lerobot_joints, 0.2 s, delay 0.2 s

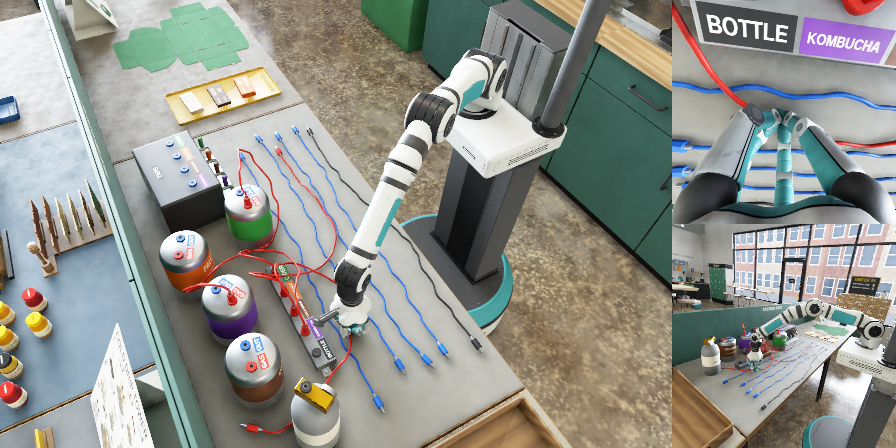R joints -29 70 59 0 50 167, 659 333 17, 1 0 -100, -74 -67 -1, 6, tips 0 -11 146, 4 -1 149, 6 9 145, -7 10 147, -15 -4 147. Torso joints 747. Base. Camera 1008 910 1285, -30 -56 -78, -88 47 0
{"j1.pos": -29.1, "j2.pos": 70.2, "j3.pos": 59.4, "j4.pos": -0.3, "j5.pos": 49.7, "j6.pos": 167.4, "grip.pos": 4, "thumb_x.pos": 0.0, "thumb_y.pos": -10.5, "thumb_z.pos": 145.6, "index_x.pos": 4.0, "index_y.pos": -1.1, "index_z.pos": 148.5, "middle_x.pos": 6.1, "middle_y.pos": 8.7, "middle_z.pos": 145.4, "ring_x.pos": -6.9, "ring_y.pos": 10.2, "ring_z.pos": 147.0, "little_x.pos": -15.0, "little_y.pos": -4.4, "little_z.pos": 147.5, "t1.pos": 747.5, "forward.pos": 0.0, "left.pos": 0.0, "turn_left.pos": 0.0}

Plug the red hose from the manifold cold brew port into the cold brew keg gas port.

{"j1.pos": -29.6, "j2.pos": 67.8, "j3.pos": 62.9, "j4.pos": 0.0, "j5.pos": 49.2, "j6.pos": 166.7, "grip.pos": 8, "thumb_x.pos": 0.0, "thumb_y.pos": 8.4, "thumb_z.pos": 132.7, "index_x.pos": -26.9, "index_y.pos": 9.0, "index_z.pos": 123.0, "middle_x.pos": -10.3, "middle_y.pos": -13.6, "middle_z.pos": 124.6, "ring_x.pos": 11.2, "ring_y.pos": -15.3, "ring_z.pos": 123.4, "little_x.pos": 17.3, "little_y.pos": 5.8, "little_z.pos": 123.6, "t1.pos": 747.4, "forward.pos": 0.0, "left.pos": 0.0, "turn_left.pos": 0.0}
